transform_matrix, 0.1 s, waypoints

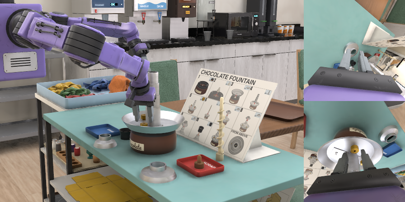R 438 -289 136, 30 30 -90, -71 71 0, 40. L 684 111 229, 9 -53 -84, 15 -83 54, 26. Base. Camera -310 -1543 537, 51 83 -23, 85 -53 0
right matrix: -0.640 -0.707 0.301 0.438 -0.639 0.708 0.301 -0.289 -0.426 0.000 -0.905 0.136; gripper: 0.040
left matrix: 0.984 0.153 0.092 0.684 0.178 -0.829 -0.530 0.111 -0.005 0.538 -0.843 0.229; gripper: 0.026
base: 0.000 0.000 0.000

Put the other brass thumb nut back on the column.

right matrix: -0.640 -0.707 0.301 0.437 -0.640 0.708 0.300 -0.286 -0.425 0.000 -0.905 0.130
left matrix: 0.984 0.148 0.095 0.684 0.176 -0.831 -0.528 0.111 0.001 0.537 -0.844 0.229
